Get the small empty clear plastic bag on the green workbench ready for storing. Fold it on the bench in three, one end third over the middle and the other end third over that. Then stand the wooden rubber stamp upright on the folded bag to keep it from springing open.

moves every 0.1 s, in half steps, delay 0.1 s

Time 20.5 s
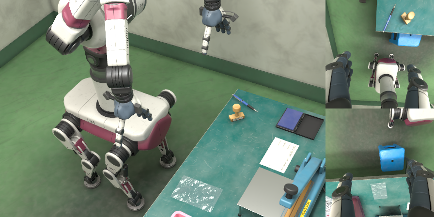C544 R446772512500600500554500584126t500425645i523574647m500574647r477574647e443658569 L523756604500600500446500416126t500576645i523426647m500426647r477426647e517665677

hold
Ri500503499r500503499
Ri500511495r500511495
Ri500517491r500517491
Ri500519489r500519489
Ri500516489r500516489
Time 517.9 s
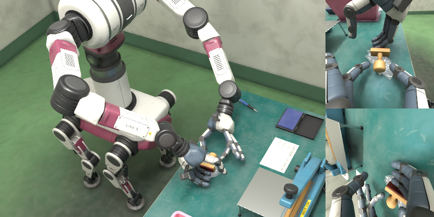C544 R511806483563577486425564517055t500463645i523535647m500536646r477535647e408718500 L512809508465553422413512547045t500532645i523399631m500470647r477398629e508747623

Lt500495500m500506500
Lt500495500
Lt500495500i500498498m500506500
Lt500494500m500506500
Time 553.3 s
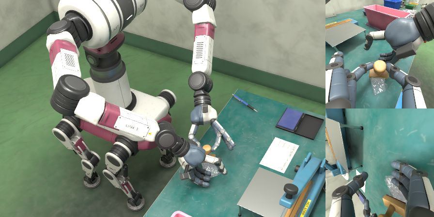C544 R511805483563577486425564517055t500463645i523535647m500536646r477535647e408718500 L507794503501550413400500499023t500521644i523413641m500481646r477419644e512723622

hold
hold
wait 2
L500502498500498500500
L500504498500496500500
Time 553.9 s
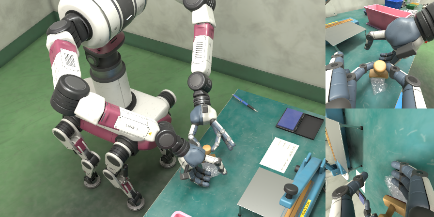C544 R511806483563577486425564517055t500463645i523535647m500536646r477535647e408718500 L507794503502550413400500498023t500521644i523413641m500481646r477419644e512723622

L500504498500494500500
L502504500500492500500
L502504500500492500500
L500506500500492500500
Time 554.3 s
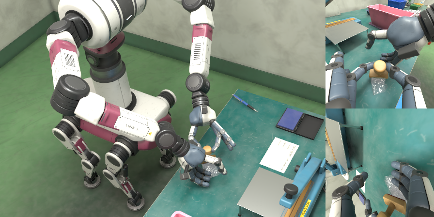C544 R511806483563577486425564517055t500463645i523535647m500536646r477535647e408718500 L507795503506550414400500493023t500521644i523413641m500481646r477419644e511723620

L500506498500492500500
L498506498500494500500
L500504498500494500500
hold
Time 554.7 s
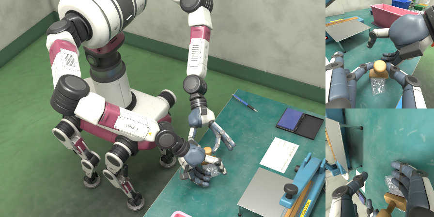C544 R511806483563577486425564517055t500463645i523535647m500536646r477535647e408718500 L507796503510550414401500488023t500521644i523413641m500481646r477419644e509723619

L500502500500496500500
hold
L500500500
hold
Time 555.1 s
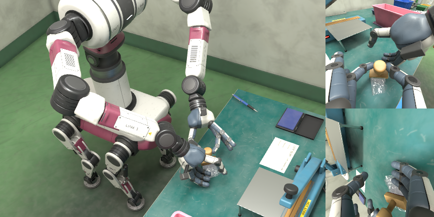C544 R511806483563577486425564517055t500463645i523535647m500536646r477535647e408718500 L508796503512550414401500486023t500521644i523413641m500481646r477419644e509723619

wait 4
L500502500
hold
L500504500500498500500
L500504500500496500500
L498504500e500508500
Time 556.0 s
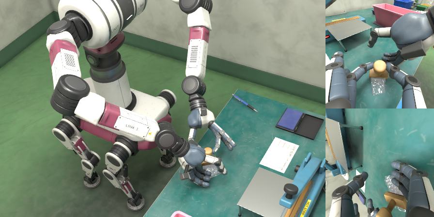C544 R511806483563577486425564517055t500463645i523535647m500536646r477535647e408718500 L508797503513550414401500485023t500521644i523413641m500481646r477419644e508723618

L500502500500498500500e502510502
L502502500500498500500e504510502
L500502498500498500500
L498502500500498500500
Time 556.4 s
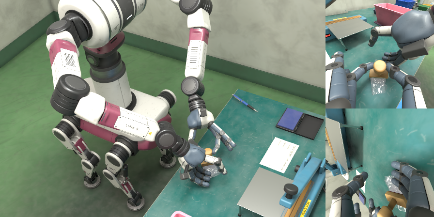C544 R511805483563577486425564517055t500463645i523535647m500536646r477535647e408718500 L508797503514550415401500483023t500521644i523413641m500481646r477419644e508725619

L500500500
hold
hold
hold
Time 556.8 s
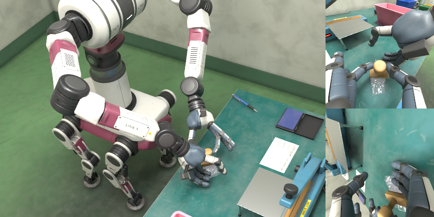C544 R511805483563577486425564517055t500463645i523535647m500536646r477535647e408718500 L508798503515550415402500482023t500521644i523413641m500481646r477419644e508725618

hold
L500502500
hold
L500504500
hold
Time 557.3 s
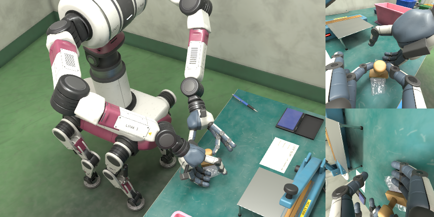C544 R511806483563577486425564517055t500463645i523535647m500536646r477535647e408718500 L508798503515550415402500483023t500521644i523413641m500481646r477419644e508726618

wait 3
Lt500491497m500513496
Lt500499500m500501500
Lt500502500m500499500
Lt500503500m500498500
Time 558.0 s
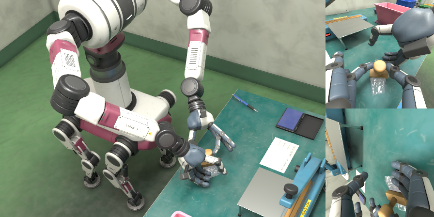C544 R511806483563577486425564517055t500463645i523535647m500536646r477535647e408718500 L508798503515550415402500483024t500522644i523413641m500480647r477419644e508726618

Lt500503500
hold
hold
Li500493495m500498500r500490494
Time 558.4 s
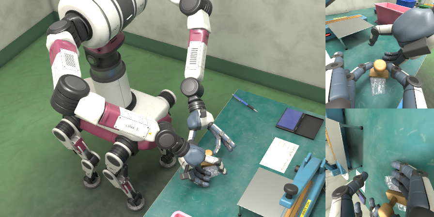C544 R511806483563577486425564517055t500463645i523535647m500536646r477535647e408718500 L508798503515550415402500483029t500525645i523413641m500478647r477419644e508726618

Lt500501500i500489492r500487492
Li500489491r500487492
Li500492494r500489492
Li500494495r500492493
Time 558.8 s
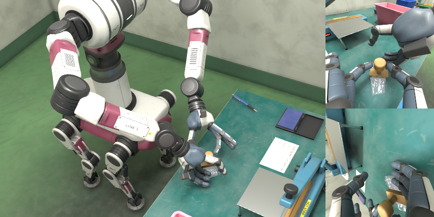C544 R511806483563577486425564517055t500463645i523535647m500536646r477535647e408718500 L508798503515550415402500483032t500525645i523404635m500476647r477407637e508726618

Lr500494495
Li500498498r500496496
hold
hold
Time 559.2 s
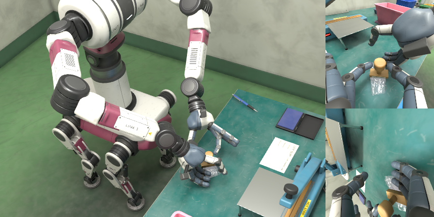C544 R511806483563577486425564517055t500463645i523535647m500536646r477535647e408718500 L508798503515550415402500483032t500526645i523398630m500476647r477398630e508726618

Li500497497r500496496
R500498500 Lr500496496
hold
R500498500
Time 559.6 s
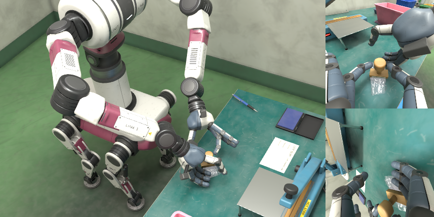C544 R511805483563577486425564517055t500463645i523535647m500536646r477535647e408718500 L508798503515550415402500483032t500526645i523400631m500476647r477401632e508726618

R500498500
R500496500
R500496500 Lr500496496
hold
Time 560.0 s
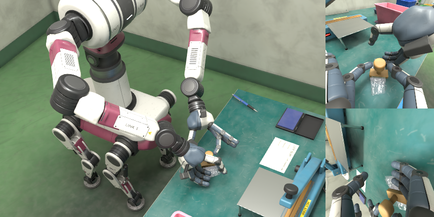C544 R511805483563577486425564517055t500463645i523535647m500536646r477535647e408718500 L508798503515550415402500483032t500526645i523399631m500476647r477402633e508726618

R500498500
R500496500 Lr500496496
hold
R500498500
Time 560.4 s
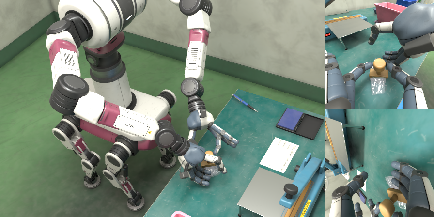C544 R511804483563577486425564517055t500463645i523535647m500536646r477535647e408717500 L508798503515550415402500483032t500526645i523399631m500476647r477402633e508726618

R500498500
Lr500496496
hold
Lr500494494
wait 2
R500498500 Lr500496496
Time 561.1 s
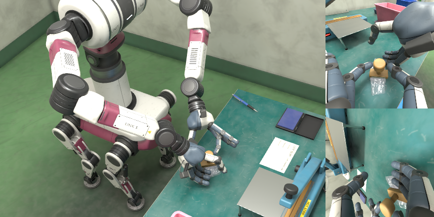C544 R511804483563577486425564517055t500463645i523535647m500536646r477535647e408717500 L508798503515550415402500483032t500526645i523399631m500476647r477401632e508726618

hold
R500496498
hold
R500496498
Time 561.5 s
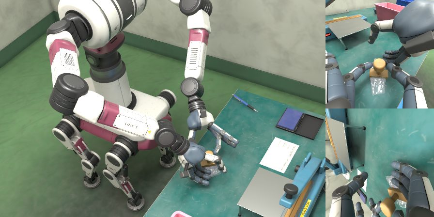C544 R511803483563577486425564517055t500463645i523535647m500536646r477535647e408717500 L508798503515550415402500483032t500526645i523399631m500476647r477401633e508726618

R500496500 Lr500496496
R500494500
R500494500
R500496498 Lr500496496
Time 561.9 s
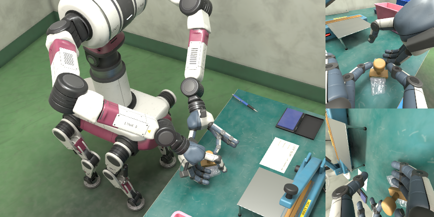C544 R511802483563577486425564517055t500463645i523535647m500536646r477535647e407716500 L508798503515550415402500483032t500526645i523399631m500476647r477402633e508726618

R500496498
R500494498
R500494496 Lr500496496
R500494496
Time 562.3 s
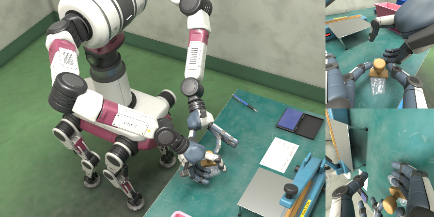C544 R511801483563577486425564517055t500463645i523535647m500536646r477535647e407716500 L508798503515550415402500483032t500526645i523399631m500476647r477402633e508726618

R502494496
hold
R500496498 Lr500496496
R500496498
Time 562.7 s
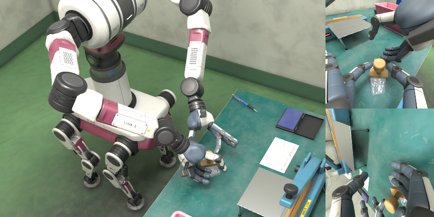C544 R512800482563577486425564517055t500463645i523535647m500536646r477535647e407715500 L508798503515550415402500483032t500526645i523399631m500476647r477402633e508726618

hold
hold
Lr500496496
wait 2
Lt500508500m500492500
Lt500510500m500490500
Lr500496497
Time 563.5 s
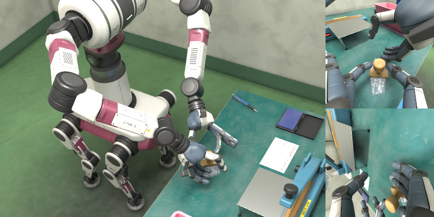C544 R512800482563577486425564517055t500463645i523535647m500536646r477535647e407715500 L508798503515550415402500483035t500527645i523399631m500474647r477403634e508726618

hold
hold
Lr500496496
hold
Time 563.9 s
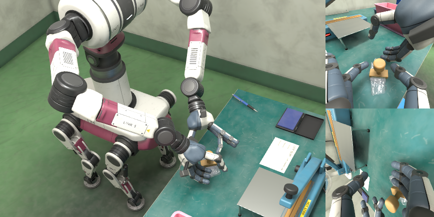C544 R512800482563577486425564517055t500463645i523535647m500536646r477535647e407715500 L508798503515550415402500483051t500535645i523399631m500466647r477400632e508726618

Lr500496497
Lr500497498
Lr500497497
hold
R500498496 L498500502r500498498
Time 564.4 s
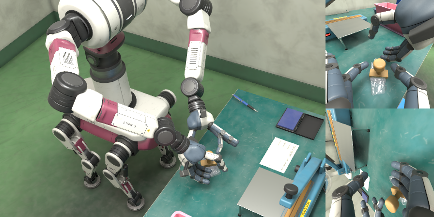C544 R512800482563577486425564517055t500463645i523535647m500536646r477535647e407715500 L508798503515550415402500483052t500535645i523399631m500466647r477399631e508726618

R501494492 L498498504
R503490488 L499494510
R506486482 L499490516
R506482478 L498488520
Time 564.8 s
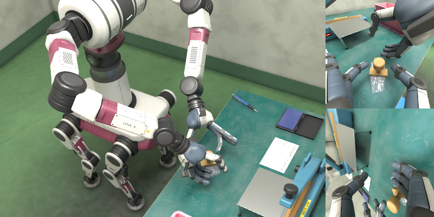C544 R512798480563577486425564517055t500463645i523535647m500536646r477535647e407715500 L507798504515550415402500482052t500535645i523399631m500466647r477399631e509725619

R504480474502502500500 L496488520
R500478472506506499500 L494486522
R499476470510514497500 L496484524
R497472466516520495500 L496476528
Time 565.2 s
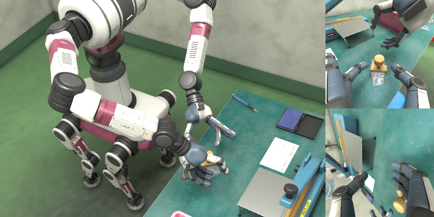C544 R513794474563577487426564521055t500463645i523535647m500536646r477535647e406715500 L506795509515550415402500482052t500535645i523399631m500466647r477399631e513722622

R495466465520526496500 L495470532
R491468465522528496500 L493462534
R493466465522528496500 L493458538
R495472469518524496500 L493458538
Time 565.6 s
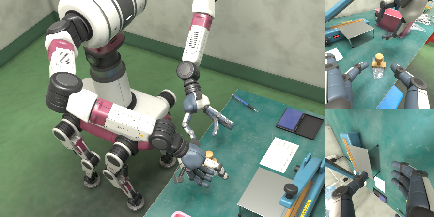C544 R511787467563577486435561544055t500463645i523535647m500536646r477535647e405715500 L505788516515550415402500482052t500535645i523399631m500466647r477399631e517714627

R496480478514518497500 L493458536
R497488486508510497500 L495466530
L496474522
R500500498500502500500 L497486512
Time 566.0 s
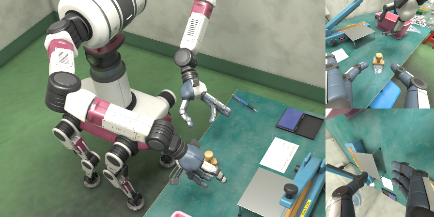C544 R511783463563576486442558556055t500463645i523535647m500536646r477535647e404714500 L504780523515550415402500482052t500535645i523399631m500466647r477399631e520705632

L500494504
hold
hold
hold
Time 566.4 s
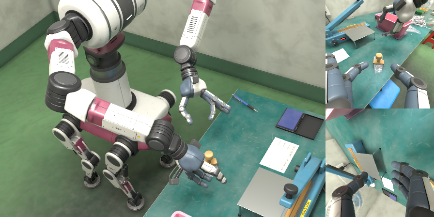C544 R511783463563577486442558557055t500463645i523535647m500536646r477535647e404714500 L504778524515550415402500482052t500535645i523399631m500466647r477399631e520703634

hold
hold
hold
hold
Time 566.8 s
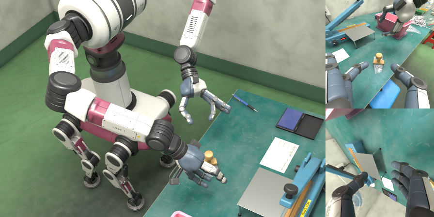C544 R511783463563577486442558557055t500463645i523535647m500536646r477535647e404714500 L504778524515550415402500482052t500535645i523399631m500466647r477399631e520703634

hold
hold
hold
hold
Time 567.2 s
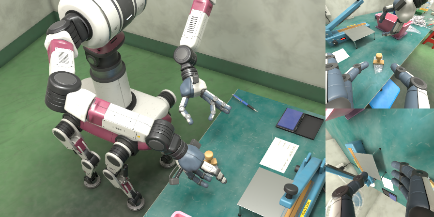C544 R511783463563577486442558557055t500463645i523535647m500536646r477535647e404714500 L504778524515550415402500482052t500535645i523399631m500466647r477399631e520703634

done
